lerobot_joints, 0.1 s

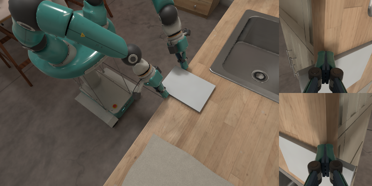R joints -16 48 87 -55 22 -35, 670 -44 928, 55 13 -82, -83 0 -56, 0. L joints -6 43 92 -46 17 129, 669 133 928, 56 -13 -82, 83 0 56, 0. Torso joints 538. Camera 781 -311 1481, -33 34 -88, 81 59 -7
{"right_j1.pos": -16.0, "right_j2.pos": 48.5, "right_j3.pos": 87.1, "right_j4.pos": -54.5, "right_j5.pos": 22.4, "right_j6.pos": -35.1, "right_grip.pos": 0, "left_j1.pos": -6.2, "left_j2.pos": 42.8, "left_j3.pos": 91.8, "left_j4.pos": -46.3, "left_j5.pos": 17.2, "left_j6.pos": 128.9, "left_grip.pos": 0, "t1.pos": 538.2}

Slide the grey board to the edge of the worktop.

{"right_j1.pos": -16.2, "right_j2.pos": 48.3, "right_j3.pos": 87.5, "right_j4.pos": -54.2, "right_j5.pos": 22.0, "right_j6.pos": -35.2, "right_grip.pos": 0, "left_j1.pos": -6.3, "left_j2.pos": 42.7, "left_j3.pos": 91.9, "left_j4.pos": -45.6, "left_j5.pos": 17.1, "left_j6.pos": 128.3, "left_grip.pos": 0, "t1.pos": 538.2}
